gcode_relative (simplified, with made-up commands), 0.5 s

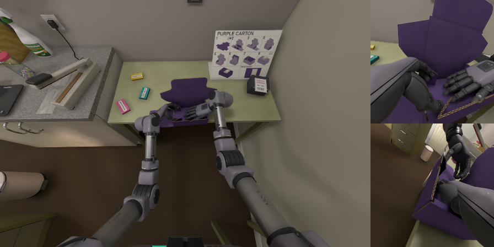R 582 -104 774, -1 -2 -100, 3 100 -2, 30, tips 55 104 74, 30 143 97, 5 154 102, -20 145 98, -44 123 85. L 591 56 833, 8 -74 -67, -100 -4 -7, 63, tips 16 -9 125, 24 -87 125, 5 -86 125, -14 -87 122, -36 -87 109. Base. Head 0 66. Camera 220 0 1511, 41 0 -91, 0 -100 0

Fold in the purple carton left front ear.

T1 G91 G1 X0.0 Y0.0 Z0.0 A0.0 B0.0 C0.0 S28.8
T1 M100 (thumb) 0.8 0.1 0.0
T2 G91 G1 X0.0 Y0.0 Z0.0 A0.0 B0.0 C0.0 S65.8
T2 M100 (thumb) -0.5 2.2 0.1
